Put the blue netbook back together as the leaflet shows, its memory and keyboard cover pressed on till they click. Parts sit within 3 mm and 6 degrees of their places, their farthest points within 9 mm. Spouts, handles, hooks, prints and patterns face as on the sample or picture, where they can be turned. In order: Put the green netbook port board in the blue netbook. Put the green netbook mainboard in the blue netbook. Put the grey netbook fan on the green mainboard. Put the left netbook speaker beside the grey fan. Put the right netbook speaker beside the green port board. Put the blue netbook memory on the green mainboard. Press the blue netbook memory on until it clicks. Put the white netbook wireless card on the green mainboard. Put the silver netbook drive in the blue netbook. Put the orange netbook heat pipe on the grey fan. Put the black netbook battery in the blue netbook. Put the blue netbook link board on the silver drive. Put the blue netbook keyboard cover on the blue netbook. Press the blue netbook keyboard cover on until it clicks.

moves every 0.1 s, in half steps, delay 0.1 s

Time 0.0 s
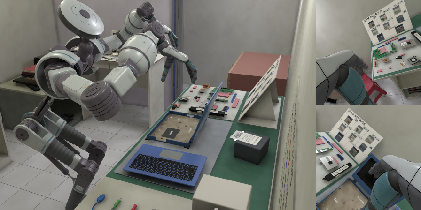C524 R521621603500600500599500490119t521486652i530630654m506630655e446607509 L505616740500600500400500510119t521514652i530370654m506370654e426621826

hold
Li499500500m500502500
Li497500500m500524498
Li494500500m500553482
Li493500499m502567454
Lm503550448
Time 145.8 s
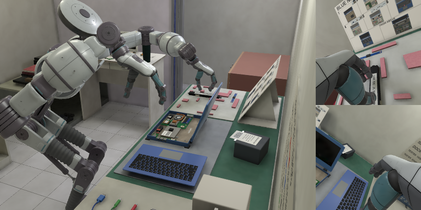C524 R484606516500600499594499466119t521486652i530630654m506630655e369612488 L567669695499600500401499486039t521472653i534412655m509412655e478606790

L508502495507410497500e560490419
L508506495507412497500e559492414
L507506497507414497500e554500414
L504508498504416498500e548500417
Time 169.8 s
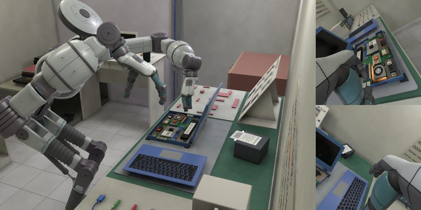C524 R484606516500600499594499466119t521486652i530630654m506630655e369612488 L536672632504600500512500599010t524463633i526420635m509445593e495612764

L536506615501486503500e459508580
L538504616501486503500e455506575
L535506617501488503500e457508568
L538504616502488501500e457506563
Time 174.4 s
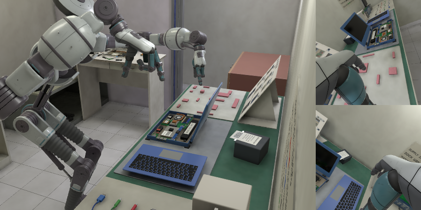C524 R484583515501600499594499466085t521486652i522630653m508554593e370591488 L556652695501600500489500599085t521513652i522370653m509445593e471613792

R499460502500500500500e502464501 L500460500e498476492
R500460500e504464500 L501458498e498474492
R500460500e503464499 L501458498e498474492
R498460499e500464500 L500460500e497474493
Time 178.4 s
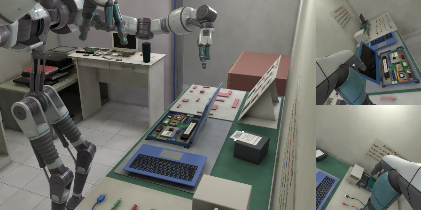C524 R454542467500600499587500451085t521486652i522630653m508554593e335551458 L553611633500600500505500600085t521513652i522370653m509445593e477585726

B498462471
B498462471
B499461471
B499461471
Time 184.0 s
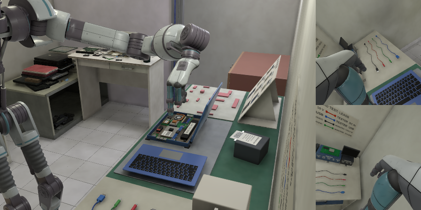C524 R367544384500600499564500423077t522490652i522620654m508554593e255552414 L514612505500600500539500592072t522506653i521380655m509445593e475586621

R572556550500510500500t500511500i500489500 L508518495503500499500t500489500i500511500
R585566560502512501500t500511500i500490500 L511520493t500489500i500510500
R588568562500516500500t500511500i500489500 L512522491503500499500t500489500i500511500
R588568562499516502500t500511500i500489500 L514526492t500489500i500511500
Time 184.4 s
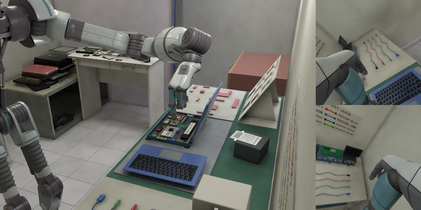C524 R383556396500600500558500418057t522503653i522606654m508554593e270559409 L516616503500600501539499592052t522492653i521394654m509445593e475586618

R587566564500516500500t500511500i500489500 L515530490504500498500t500488500i500511500
R587566564500518500500t500511500i500495500e603534487 L518532490t500490500i501511500
R587566564500520500500t500511500i500496500e599514490 L517534487504500498500t500490500i501511500
R588566562500520500500t500502500i500497500e594490491 L519536488505498496500t500491500i501511500
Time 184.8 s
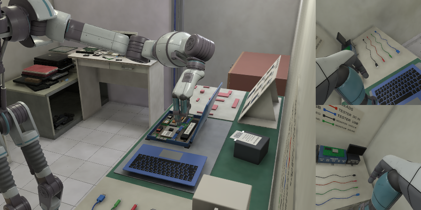C524 R402571409500600500546500411038t522516653i522595654m508554593e292565406 L519622501501600504539496592032t522479653i522408654m509445593e474588613

R587568564500520500500t500508500i501488499m500500497e592470495 L519538488505498496500t500491500i501511500
R586566566500520500500t499500500i500499500m501500500e593456497 L519536488504500498500t500491500i501511500
R584566567500520500500t500504500m500500501e597448502 L519534488505500499500t500491500i501511500
R579570571500520500500e602446510 L516538489507500497500t500490500i501507500
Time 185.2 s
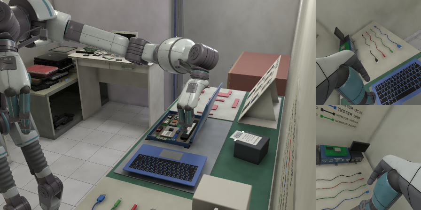C524 R421585424500600499532499405030t521521653i522589654m509554592e313557406 L524630499503600508538492592014t521468653i523421655m509445593e474589607

R574570575500522500500e605442516 L517538487505500496500t500490500
R568570578501522498500e609436524 L519536488505498496500t500501500
R562574584503522499500e611434532 L516540489507498497500t500498499i501506499m500500499
R555574587502522501500e617434542 L516538489t500499500i500502500m499500500
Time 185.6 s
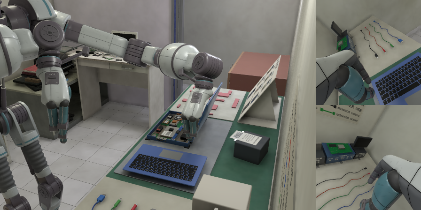C524 R437602440500600500516500401030t521523653i522592654m508554593e337544411 L528639496504599512537487592004t521461653i524427655m509445593e473589601

R549570590500522500500e619428555 L520530486504500498500t500496500
R541576595500522500500e618454559 L518540490507500497500m500500501
R536572596500522500500e614474563 L517538487505500496500t499500500
R530574597500520500500e609494568 L517536487505500496500t500496499i500504499m500500499
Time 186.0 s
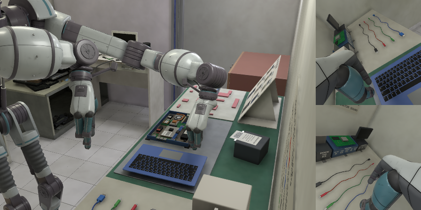C524 R447618460500600499499499400030t521523653i522593654m508554593e363533423 L531647494506599516537483591000t522458653i524429655m508445593e472590593

R526570600501520498500e602494575 L517532487505500496500t500499500i500500501m500501500
R522572599500520500500e596518574 L518536490505500496500i500499500
R522572599500518500500e589546570 L515538490504500498500t500496499i500503499m500500499
R521578601502518501500e580564569 L515538490504498498500t500499500i500499500m500499500
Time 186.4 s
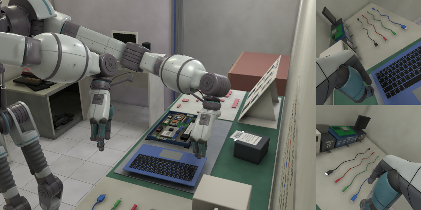C524 R453633482500600499484499401030t521523653i522593654m508554593e384538439 L536655492508598520537479591000t521457653i524429655m508446593e471589584

R524574601500518500500 L515532490504500498500t500498500i500502500
R524572601500516500500 L513524489502500497500t501496499i501505499m500500497
R521578601500514500500 L508528495t501492498i502509497
R521576597501514498500 L507522497503500499500t500501501i500497501m500500501
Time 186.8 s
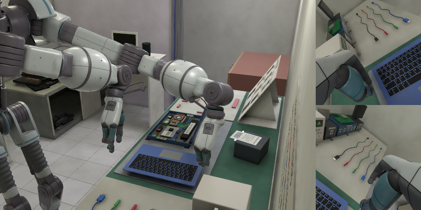C524 R458650504499600499471499404030t521523653i522593654m508554593e399553457 L538662490508597522536477590000t522453652i525433654m508445591e468589576

R519566581501512498500 L507514500m500500503
R514558562501508498500e525566552 L504514498501500498500
R507544535501504498500e508562526 L503514502i499498500
R502528513e497546505 L502508501
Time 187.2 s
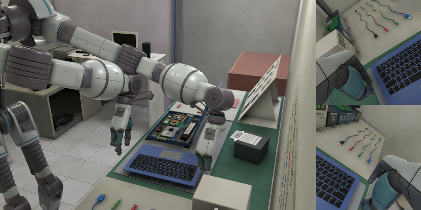C524 R461664520500600499463499407030t521523653i522593654m508554593e405567468 L540666490509597523536476590000t522455653i525429655m508445593e467589573

R502510501e496520500
hold
hold
hold
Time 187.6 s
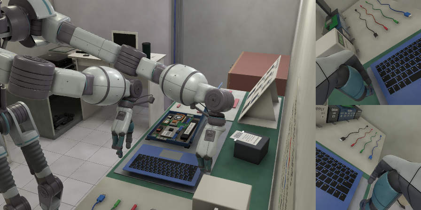C524 R462666520500600499463500407030t521523653i522593654m508554593e405569468 L540666490509597523536476590000t522455653i524429655m508445593e467588573

hold
hold
R513512505e500526507 L502514508
R523524509e498552515 L501530517
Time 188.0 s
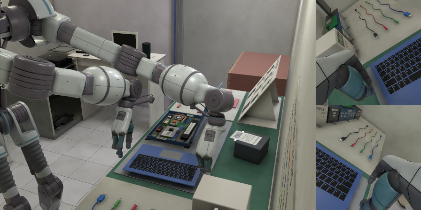C524 R462667521500600499463500407030t521523653i522593654m508554593e405571469 L540666490509597523536476590000t521455653i524429655m508445593e467589573

R515534509e493562512 L501540514
R511530502e488556504 L501530505
R504526498e487546502 L497524501
R501520498e488534500 L493522500
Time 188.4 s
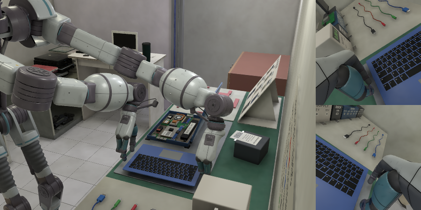C524 R465673522500600500463499407030t521523653i522593654m508554593e403584471 L540674493509597523536476590000t521455653i524429655m508445593e466592573

R504508498e490522501 L494508499
R505504499e493518500 L493502503
Re496512500
hold
